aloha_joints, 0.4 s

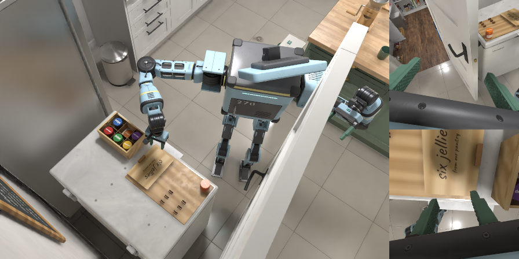R joints 102 91 -94 118 -97 80 40, 359 -478 1004, 13 -3 -99, -21 -98 1, 54. L joints 22 62 59 141 -65 95 -15, 268 338 1285, 67 -55 -50, -74 -54 -39, 110. Torso joints 495. Base. Camera 1090 -185 2589, -48 -6 -88, -17 98 2
[0.387, 1.077, 1.024, 2.456, -1.142, 1.652, -0.263, 1.00, 1.774, 1.591, -1.636, 2.066, -1.701, 1.395, 0.701, 0.49, 0.495, 0.000, 0.000, 0.000]

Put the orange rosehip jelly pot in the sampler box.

[0.390, 1.080, 1.027, 2.454, -1.138, 1.652, -0.262, 1.00, 1.871, 1.341, -1.758, 2.152, -1.835, 1.382, 1.237, 0.49, 0.494, 0.000, 0.000, 0.000]
